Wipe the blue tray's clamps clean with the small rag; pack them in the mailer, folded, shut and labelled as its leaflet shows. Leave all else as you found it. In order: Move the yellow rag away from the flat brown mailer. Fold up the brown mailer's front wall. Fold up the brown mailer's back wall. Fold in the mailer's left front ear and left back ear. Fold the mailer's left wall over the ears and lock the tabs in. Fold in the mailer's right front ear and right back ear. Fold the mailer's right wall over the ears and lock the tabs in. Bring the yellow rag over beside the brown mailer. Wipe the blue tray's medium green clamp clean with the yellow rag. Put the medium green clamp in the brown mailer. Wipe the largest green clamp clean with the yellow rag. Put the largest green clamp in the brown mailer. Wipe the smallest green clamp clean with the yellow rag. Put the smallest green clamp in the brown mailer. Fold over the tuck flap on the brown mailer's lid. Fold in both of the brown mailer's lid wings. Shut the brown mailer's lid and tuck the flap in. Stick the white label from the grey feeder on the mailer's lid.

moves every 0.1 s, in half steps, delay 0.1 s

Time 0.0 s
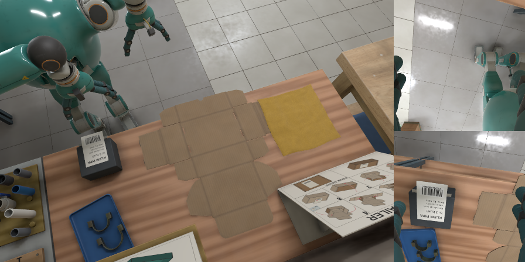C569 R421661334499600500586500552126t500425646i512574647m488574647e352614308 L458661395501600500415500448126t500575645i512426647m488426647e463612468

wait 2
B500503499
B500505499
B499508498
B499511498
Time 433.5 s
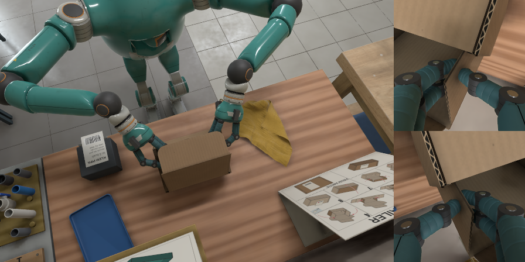C569 R475679294559560446580462546000t500494644i512508647m488509646e367646337 L522676308483560422592538509000t500507644i512492647m488493647e574640416

R491546513463480484500e455604517 L497544521463522492500e531584541
R489548510467480487500e460588522 L499546516467520492500t500484493i500518491m500520490e523586538
R491546504471484492500t500515493i500481490e468570522 L501542511471518492500e515578531
R495530503482490495500e483544515 L501526506482512495500
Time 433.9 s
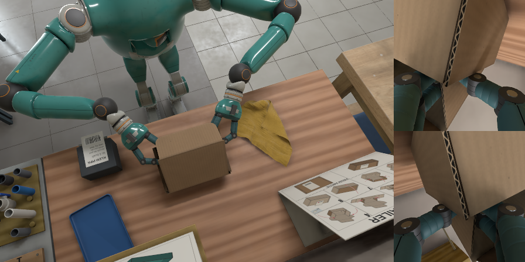C569 R473687298574535442567469567000t500494643i512509648m488509646e355668342 L521685313472536411594531483000t500506643i512491648m488492647e581660427

Re492518506
L497506499
Lt500486493i500519489m500522488
Rt500511495i500484492m500485493 Lt500489495i500516492m500518492
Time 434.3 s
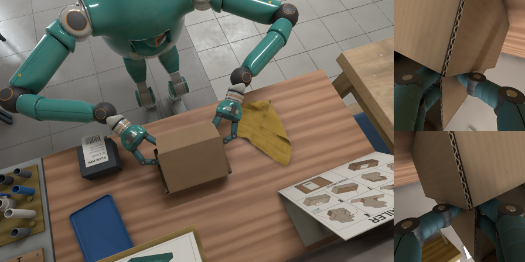C569 R472689299576530443565472571000t500495643i512509648m488509646e354670343 L522686314470531410594528479000t500506644i512491648m488492648e581662428

Rt500504498i500494497m500494497 Lt500496498i500506497m500507497
R500508500504500503500t500499500i500501500m500501500e503510501 L498504501502500499500t500501500i500499500m500499500
Rt500498500i500502500m500502500e503514501 L496504502t500502500i500498500m500498500e498508501
R501504502501502502500t500497501i500503500m500502500 L498502501502500499500t500503500i500497499m500497499e501510502
R501502502499502503500t500496500i500503499m500503499e503512501 L499500503502500499500t500504500i500496499m500496499e500510500
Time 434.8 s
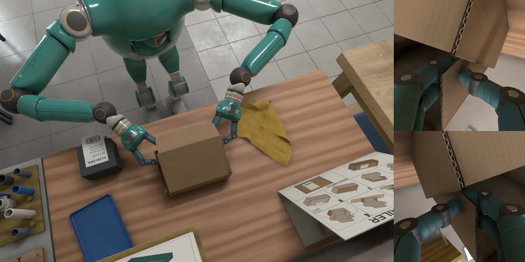C569 R472689299576531443565472571001t500493643i512511648m488511647e354672343 L521687314471531410594527479001t500507644i512489648m488490648e581663428

R499500503t500486502i500511499m500510500e501512502 L499500503t500513501i500489499m500489499e501510502
Rt500480501i500512499m500512500e501512502 L499500503t500517502i500491500e498510501
R499500503499502503500t500480501m500509500 L499502503501498497500t500516502i500494500e501508502
R498498505t500490501e501512502 L498498505t500508501m500497500e499508503
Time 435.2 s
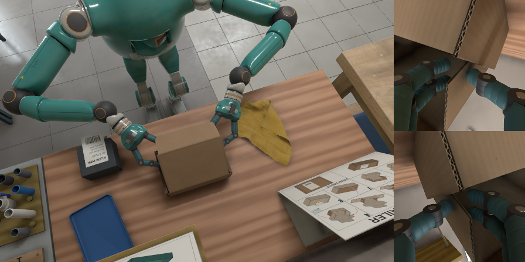C569 R472689300575532442566473570022t500480645i512520647m488519647e355674343 L521687315471532410594527480022t500519645i512480647m488481647e581665428

R496500511t500500501e498518505 L496500511t500499500e501512506
R493502521t500504500e494522510 L495500522t500495500e503516516
R486502531t500504500e488526512 L494500534e505518524
R479500539e482526518 L494498543e507516532
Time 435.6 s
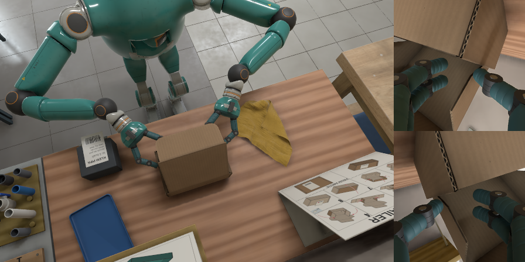C569 R471689302574533441567474570034t500472646i512524647m488524646e354678344 L520687317472533410595526480029t500524645i512478647m488479647e581668430

R470498539e474524524 L501498548i500501500e509512540
R449490523e454510534 L528490549e511498559
R431482505499498503500e437492544 L557484544503500501500e514480571
R445462496496488515500e449452527 L557486521507498501500e509470547
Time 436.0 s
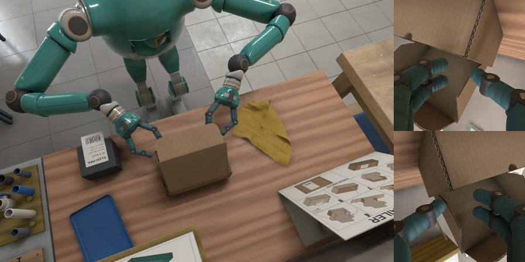C569 R464688309574533441567474570032t500475645i512524647m488524646e347682350 L522686327472533410595526481026t500522646i512479647m488479647e584670440

R470446493493478526500 L546492493513498500500e502468508
R490438489489474532500 L535500476518498500500e499472485
R499436489489472537500 L530502470519498502500e498478472
R502434490489472537500 L527502469519498502500
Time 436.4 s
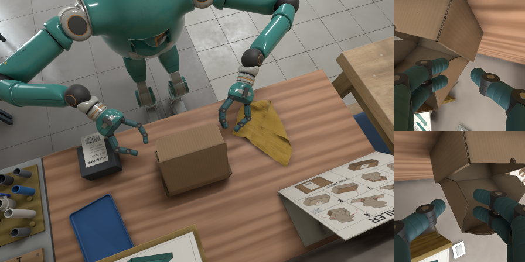C569 R456678308575542449560489579032t500475645i512524647m488524646e340665353 L533684328473541413595528484026t500522646i512479647m488479647e585663444

R503434492489470537500 L527500469521496501500
R505436496489470537500 L525500470521496501500
R506438495490470538500 L525502470521498501500
R513442494490470538500 L525502465521498501500
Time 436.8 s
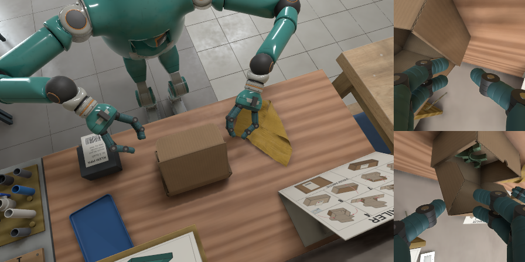C569 R456664307571559461541510591032t500475645i512524647m488524646e347654347 L539684322475553419595531491026t500522646i512479647m488479647e584661437

R524444495489468537500 L525504456521496501500
R547456497489470537500 L527508438523496502500
R573468500487472537500 L528512420528496502500
R584476499488474535500e625450474 L523514415528496502500
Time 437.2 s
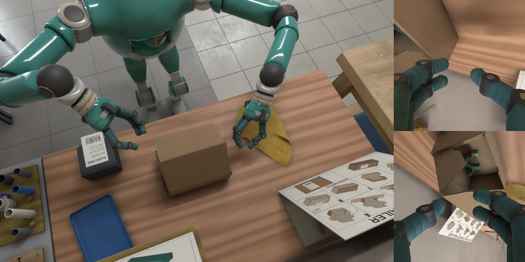C569 R461653306560575472514525596032t500475645i512524647m488524646e365648338 L544685312475566429594534498026t500522646i512479647m488479647e579662424

R581478498489474532500e615446489 L522512418525496501500e437488397
R569480500491478527500 L519510430520496499500e436478409
R554484501492484520500 L514504446515496499500
R542494500494490514500 L510510457513496498500
